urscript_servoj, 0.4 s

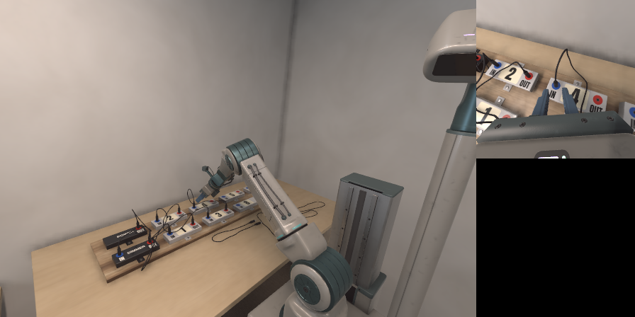R joints 90 50 -26 79 75 44 -92, -44 -714 100, 28 -57 -77, -89 -45 1, 26. Torso joints 515. Base. Camera 504 187 646, -63 -72 -30, -76 65 4
servoj([1.5742, 0.8812, -0.4526, 1.3854, 1.3047, 0.7712, -1.6139])
rq_move(196)
set_torso([0.515])
set_base([0.000, 0.000, 0.0000])

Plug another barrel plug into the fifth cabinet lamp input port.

servoj([1.5635, 0.7947, -0.4909, 1.4103, 1.2339, 0.8237, -1.5525])
set_base([0.000, 0.000, 0.0001])
